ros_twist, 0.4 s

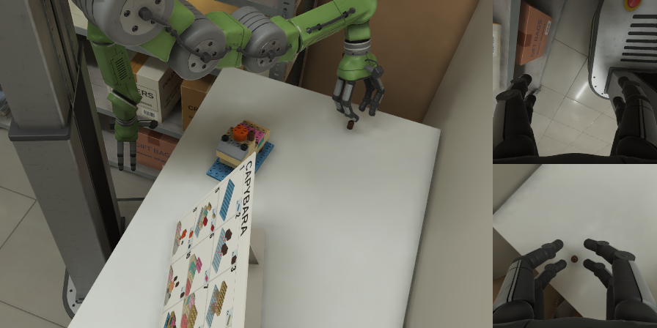R 576 31 875, 15 -39 -91, -93 -36 0, 31, tips 18 -25 147, 18 22 147, -18 22 147, -18 -22 147. L -25 262 485, -8 13 -99, -1 -99 -13, 126, tips 18 74 147, 18 -74 147, -18 -74 147, -18 74 147. Base. Camera 172 -843 1815, 10 61 -79, 99 -8 6

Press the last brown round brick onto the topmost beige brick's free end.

right_twist: {linear: {x: -0.002, y: -0.004, z: 0.001}, angular: {x: 0.35, y: 0.10, z: -0.35}}
right_gripper: {position: 0.012}
right_thumb: {thumb_x: 0.000, thumb_y: 0.015, thumb_z: -0.002}
right_index: {index_x: 0.000, index_y: -0.008, index_z: -0.002}
right_middle: {middle_x: 0.000, middle_y: -0.009, middle_z: -0.003}
right_ring: {ring_x: 0.000, ring_y: 0.010, ring_z: -0.003}
left_twist: {linear: {x: 0.000, y: 0.000, z: 0.000}, angular: {x: 0.00, y: 0.00, z: 0.00}}
left_gripper: {position: 0.126}
left_thumb: {thumb_x: 0.000, thumb_y: 0.000, thumb_z: 0.000}
left_index: {index_x: 0.000, index_y: 0.000, index_z: 0.000}
left_middle: {middle_x: 0.000, middle_y: 0.000, middle_z: 0.000}
left_ring: {ring_x: 0.000, ring_y: 0.000, ring_z: 0.000}
cmd_vel: {linear: {x: 0.000, y: 0.000}, angular: {z: 0.000}}
